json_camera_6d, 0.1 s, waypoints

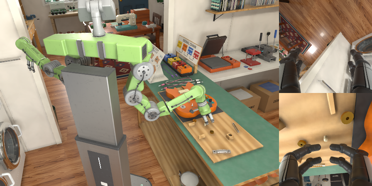R 455 182 1403, 41 76 49, -6 -52 85, 20, tips 19 -18 130, 18 18 130, -18 18 131, -18 -18 131. L -826 -241 1726, -2 43 90, -45 80 -39, 126, tips 18 74 147, 18 -74 147, -18 -74 147, -18 74 147. Base. Camera 966, -5 -85 -52
{"right": {"position": [0.455, 0.182, 1.403], "rotation": [-0.908, 0.386, 0.164, -0.064, -0.516, 0.854], "gripper": 0.020, "thumb": [0.019, -0.018, 0.130], "index": [0.018, 0.018, 0.130], "middle": [-0.018, 0.018, 0.131], "ring": [-0.018, -0.018, 0.131]}, "left": {"position": [-0.826, -0.241, 1.726], "rotation": [0.893, 0.412, -0.183, -0.450, 0.802, -0.393], "gripper": 0.126, "thumb": [0.018, 0.074, 0.147], "index": [0.018, -0.074, 0.147], "middle": [-0.018, -0.074, 0.147], "ring": [-0.018, 0.074, 0.147]}, "base": [0.000, 0.000, 0.000]}

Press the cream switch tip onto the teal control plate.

{"right": {"position": [0.456, 0.199, 1.415], "rotation": [-0.908, 0.385, 0.166, -0.062, -0.515, 0.855], "gripper": 0.020, "thumb": [0.019, -0.018, 0.130], "index": [0.018, 0.018, 0.131], "middle": [-0.018, 0.018, 0.131], "ring": [-0.018, -0.018, 0.131]}, "left": {"position": [-0.825, -0.241, 1.726], "rotation": [0.893, 0.411, -0.183, -0.450, 0.802, -0.393], "gripper": 0.126, "thumb": [0.018, 0.074, 0.147], "index": [0.018, -0.074, 0.147], "middle": [-0.018, -0.074, 0.147], "ring": [-0.018, 0.074, 0.147]}, "base": [0.000, 0.000, 0.000]}
